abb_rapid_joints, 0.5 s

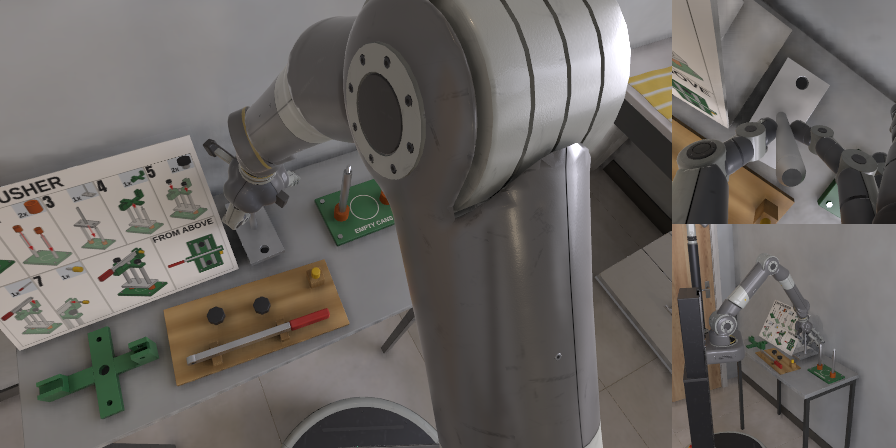R joints -18 39 8 106 -4 26 52, 594 280 112, 18 19 -96, 81 -59 3, 10, tips 0 -18 175, 30 111 168, 0 15 178, -30 109 169. Torso joints 787. Base. Camera 169 170 804, 49 -8 -87, -4 -100 7
MoveAbsJ [-18.4,38.5,8.3,105.6,-4.5,25.6,51.7], vmax, fine, tool0;
g_MoveTo 10.0;
Set_thumb [0.0,-18.1,175.3];
Set_index [30.3,110.5,168.2];
Set_middle [0.0,15.2,177.6];
Set_ring [-30.3,109.0,168.6];
Set_torso [787.4];
Set_base [0.0,0.0,0.0];

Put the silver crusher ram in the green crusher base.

MoveAbsJ [-18.4,36.6,8.3,105.7,-4.8,27.7,51.2], vmax, fine, tool0;
g_MoveTo 0.0;
Set_thumb [0.0,-5.0,169.9];
Set_index [30.3,99.2,174.7];
Set_middle [0.0,-5.2,167.9];
Set_ring [-30.3,97.8,175.6];
Set_base [0.1,0.0,0.0];
